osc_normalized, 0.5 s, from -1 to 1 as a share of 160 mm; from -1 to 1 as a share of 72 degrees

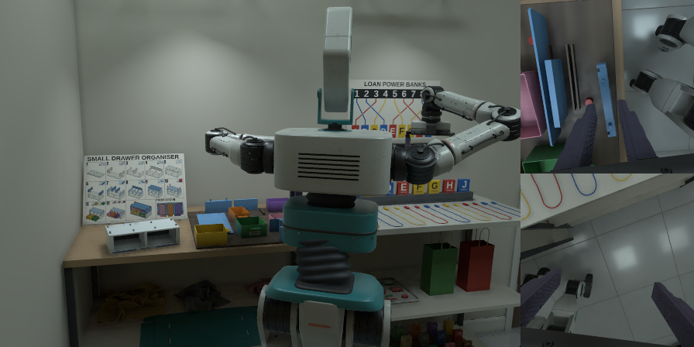R 420 -300 1139, 0 0 -100, 0 -100 0, 128. L 283 153 959, 0 0 -100, -84 -54 0, 30. Base. Camera -1282 -139 1416, 95 26 -19, 26 -96 1

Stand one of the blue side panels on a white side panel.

[0.000, 0.000, 0.000, 0.000, 0.000, 0.000, -1.00, -0.001, -0.003, -0.140, 0.000, -0.003, -0.001, 0.53, 0.000, 0.000, 0.000]
